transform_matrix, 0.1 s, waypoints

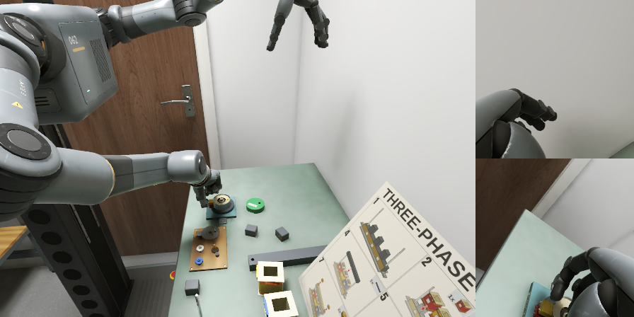R 383 -92 58, 7 3 -100, 25 97 5, 11, tips 17 27 108, 26 66 109, 6 44 75, -13 40 66. L 631 -109 485, 0 -1 -100, -100 0 0, 96, tips 17 13 122, 29 -106 123, 6 -107 125, -18 -107 121. Camera 450 -728 550, 4 87 -49, 100 -8 -6
right matrix: -0.965 0.252 0.070 0.383 0.255 0.966 0.032 -0.092 -0.059 0.049 -0.997 0.058; gripper: 0.011; thumb: 0.017 0.027 0.108; index: 0.026 0.066 0.109; middle: 0.006 0.044 0.075; ring: -0.013 0.040 0.066
left matrix: 0.000 -1.000 0.004 0.631 -1.000 0.000 -0.006 -0.109 0.006 -0.004 -1.000 0.485; gripper: 0.096; thumb: 0.017 0.013 0.122; index: 0.029 -0.106 0.123; middle: 0.006 -0.107 0.125; ring: -0.018 -0.107 0.121

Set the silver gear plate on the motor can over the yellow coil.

right matrix: -0.960 0.266 0.083 0.370 0.269 0.963 0.032 -0.138 -0.071 0.053 -0.996 0.059; index: 0.025 0.066 0.109
left matrix: -0.007 -1.000 0.004 0.631 -1.000 0.007 -0.006 -0.109 0.006 -0.004 -1.000 0.485
